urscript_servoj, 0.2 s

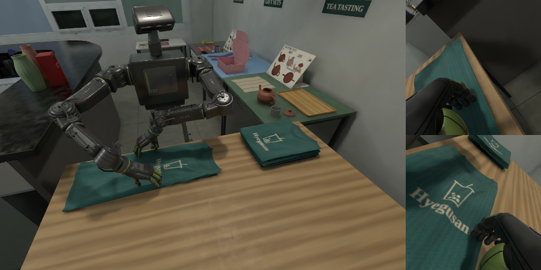R joints 80 40 -96 79 118 -55 -64, 509 -140 830, 0 0 -100, 1 100 0, 66, tips 15 6 124, 21 87 125, 4 87 125, -12 88 122, -28 90 109. L joints 76 10 -99 107 66 -47 11, 310 -136 830, 1 1 -100, 0 100 1, 66, tips 15 -6 125, 21 -87 126, 4 -87 125, -13 -88 122, -28 -90 109. Torso joints 391. Base. Camera 1055 -17 1488, -76 18 -63, 26 97 -3
servoj([1.3904, 0.7058, -1.6817, 1.3820, 2.0677, -0.9565, -1.1224]) # right
rq_move(81) # right
set_thumb([0.015, 0.006, 0.124]) # right
set_index([0.021, 0.087, 0.125]) # right
set_middle([0.004, 0.087, 0.125]) # right
set_ring([-0.012, 0.088, 0.122]) # right
set_little([-0.028, 0.090, 0.109]) # right
servoj([1.3244, 0.1829, -1.7352, 1.8628, 1.1474, -0.8147, 0.1993]) # left
rq_move(80) # left
set_thumb([0.015, -0.006, 0.125]) # left
set_index([0.021, -0.087, 0.126]) # left
set_middle([0.004, -0.087, 0.125]) # left
set_ring([-0.013, -0.088, 0.122]) # left
set_little([-0.028, -0.090, 0.109]) # left
set_torso([0.391])
set_base([0.000, 0.000, 0.0000])

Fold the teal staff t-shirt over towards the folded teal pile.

servoj([1.3782, 0.7036, -1.6805, 1.3763, 2.0646, -0.9506, -1.1300]) # right
servoj([1.3140, 0.1806, -1.7414, 1.8532, 1.1391, -0.8081, 0.1950]) # left
rq_move(79) # left
set_thumb([0.015, -0.006, 0.124]) # left
set_little([-0.027, -0.090, 0.110]) # left
